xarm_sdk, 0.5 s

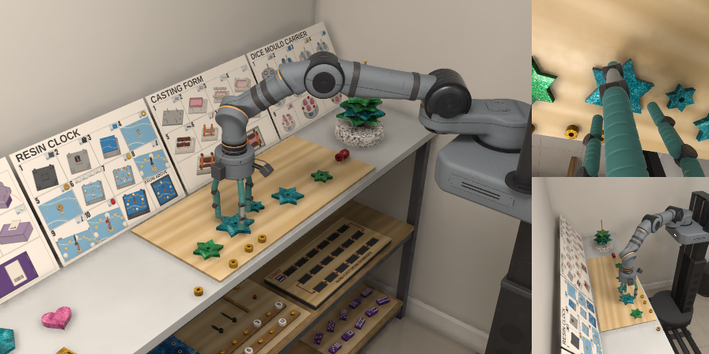R 584 389 43, 0 0 -100, 86 -51 0, 79. Base. Camera -415 1504 1075, 54 -66 -52, -78 -63 1
arm.set_servo_cartesian([583.8, 388.8, 42.9, -179.8, 0.1, 59.4])
arm.set_gripper_position(527)
base.move(0.0, 0.0, 0.0)

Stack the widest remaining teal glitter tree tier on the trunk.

arm.set_servo_cartesian([584.2, 389.2, 23.8, -179.9, -0.2, 59.4])
